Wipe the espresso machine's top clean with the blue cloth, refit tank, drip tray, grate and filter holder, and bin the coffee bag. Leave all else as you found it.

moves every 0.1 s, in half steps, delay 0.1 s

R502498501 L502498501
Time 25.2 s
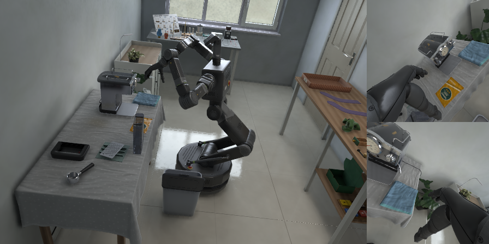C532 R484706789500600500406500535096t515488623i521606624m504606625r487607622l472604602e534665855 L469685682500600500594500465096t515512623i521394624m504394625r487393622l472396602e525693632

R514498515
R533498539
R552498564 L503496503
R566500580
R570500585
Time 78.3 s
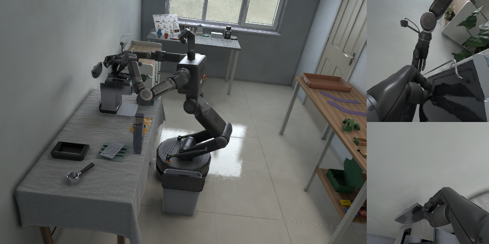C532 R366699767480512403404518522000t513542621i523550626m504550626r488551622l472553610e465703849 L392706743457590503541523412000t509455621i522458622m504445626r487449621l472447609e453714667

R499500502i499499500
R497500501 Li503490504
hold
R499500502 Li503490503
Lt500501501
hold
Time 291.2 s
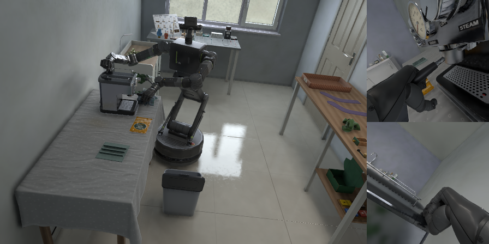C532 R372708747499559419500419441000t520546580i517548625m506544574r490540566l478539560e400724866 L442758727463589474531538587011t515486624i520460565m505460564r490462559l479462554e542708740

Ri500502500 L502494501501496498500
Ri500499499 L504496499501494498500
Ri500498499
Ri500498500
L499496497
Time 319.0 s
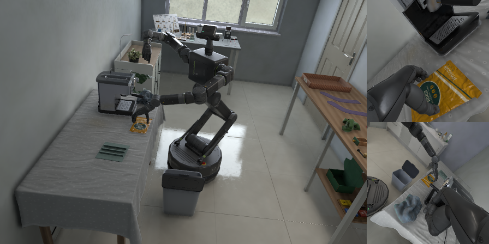C532 R445702804501600502512501401000t521544580i517548624m506544574r490540566l478539560e481672888 L447773682500600500599500486080t515501624i521406626m504406625r487405621l472404607e546706676

L502512501
hold
L503498499
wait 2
Lt500495500i500503500m500504500r500505500l500504502
L503500499m500505500
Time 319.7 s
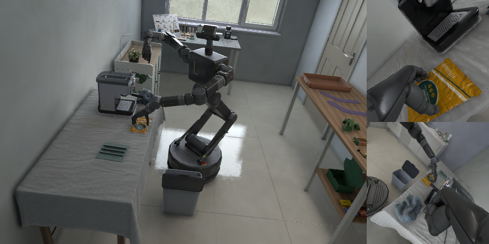C532 R445702804501600502512501401000t521544580i517548624m506544574r490540566l478539560e481672888 L447775682500600500599500486078t515500624i521406626m504407625r487406621l472405607e546708676

Lt500495500i500503500m500505500r500505500
L502502501t500495500i500503500m500505500r500505500l500504501
L502502501t500495500i500503500m500505500r500505500l500507501
L502504501t500495500i500503500m500505500r500505500
Lt500495500i500503500m500505500r500505500l500505500
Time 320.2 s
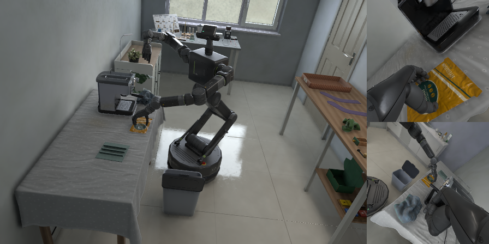C532 R445702805501600501512501401000t521544580i517548624m506544574r490540566l478539560e481672888 L447776682499600500599501486065t515493624i521411626m504414625r487415621l472415609e546708676

Lt500495500i500503500m500505500r500505500l500504500
Lt500495500i500504500m500505500r500505500l500504500
L503502499t500495500m500505500r500505500l500504500
Lt500495500i500504499m500505500r500505500l500504500
Lt500495500i500504499m500505500r500505500l500505500
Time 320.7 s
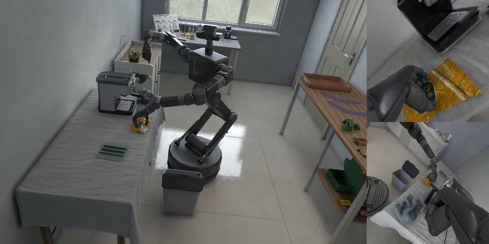C532 R445702805501600501512501401000t521544580i517548624m506544574r490540566l478539560e481672888 L447776682500600500599500486056t515489624i521416626m504420625r488422621l472421609e546708677

Lt500495500i500505500m500505500r500505500l500505500
Li500505500m500504500r500505500l500505500
Lt500495500i500505500m500504500r500505500l500505500
Li500505500m500504500r500505500l500505500
Lt501495500i500505500m500504500r500505500l500505500
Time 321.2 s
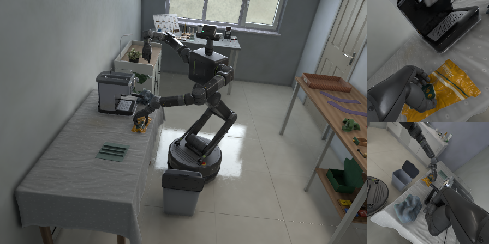C532 R445702805501600501512501401000t521544580i517548624m506544574r490540566l478539560e481672888 L447776682500600500599500486044t514484624i521424625m504428625r488431621l472429609e546708677

Lt501495500m500504500r500505500l500505500
Lt501495500i501504500m500504500r500505500l500505500
Lt500494500i501504500m500504500r500505500l500505500
Lt500494500i500504500m500504500r500505500l500506500
Lt500494500i500504500m500504500r500505500l500506500
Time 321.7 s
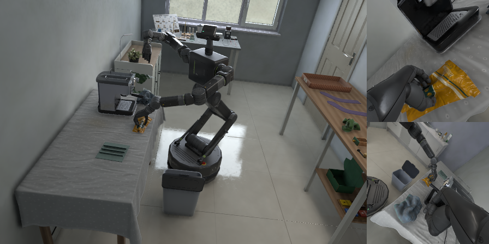C532 R445702805501600501512501401000t521544580i517548624m506544574r490540566l478539560e481672888 L447776682500600500599500486032t515479624i521430625m504434625r488439622l472438609e546708677

Lt500494500i500504500m500504500r500505500l501506500
Lt500494500i500504501m500504501r500505500l501506500
Lt500493499i500504500m500504500r500505500l500506500
Lt500493500i500505500m500505500r500505500l500506500
L503502499t500493500i500507500m500505500r500505500l500506500
